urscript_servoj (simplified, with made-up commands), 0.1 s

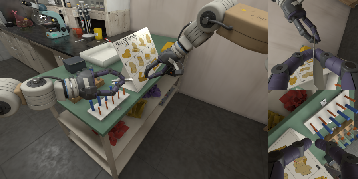R joints 111 15 -96 50 -65 33 31, 578 -93 174, 20 58 -79, -33 80 50, 4, tips 0 -10 146, 0 10 146. L joints 100 45 -106 115 3 -9 115, 491 25 216, 48 -86 -16, -44 -7 -90, 0, tips 0 8 146, 0 -6 147. Torso joints 381. Base. Head -3 38. Camera 122 -3 462, 78 -4 -62, -5 -100 0
right: servoj([1.9379, 0.2681, -1.6684, 0.8739, -1.1334, 0.5820, 0.5436])
right: rq_move(246)
right: set_thumb([0.000, -0.010, 0.146])
right: set_index([0.000, 0.010, 0.146])
left: servoj([1.7499, 0.7771, -1.8572, 2.0158, 0.0571, -0.1591, 2.0093])
left: rq_move(255)
left: set_thumb([0.000, 0.008, 0.146])
left: set_index([0.000, -0.006, 0.147])
set_torso([0.381])
set_base([0.000, 0.000, 0.0000])
set_head([-0.0519, 0.6647])

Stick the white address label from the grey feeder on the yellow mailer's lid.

right: servoj([1.9375, 0.2696, -1.6686, 0.8735, -1.1331, 0.5829, 0.5425])
right: set_index([0.000, 0.011, 0.147])
left: servoj([1.7496, 0.7753, -1.8570, 2.0163, 0.0567, -0.1610, 2.0093])
left: set_thumb([0.000, 0.005, 0.145])
left: set_index([0.000, -0.001, 0.145])
set_base([0.012, -0.031, 0.0227])
set_head([-0.0492, 0.6639])
